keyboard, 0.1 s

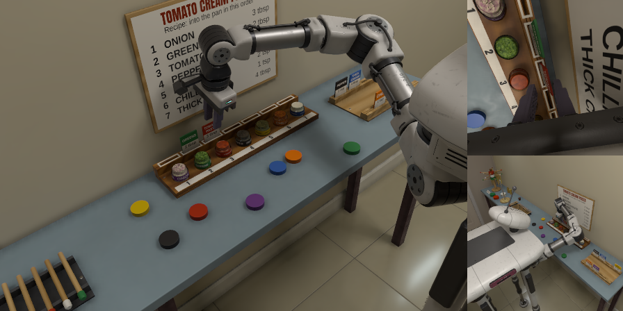R -98 557 829, -16 97 20, -59 -26 77, 27. Base. Camera 1379, -5 63 77, 100 8 0

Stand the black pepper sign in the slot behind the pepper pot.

> d14 r2 w8 k1 l1
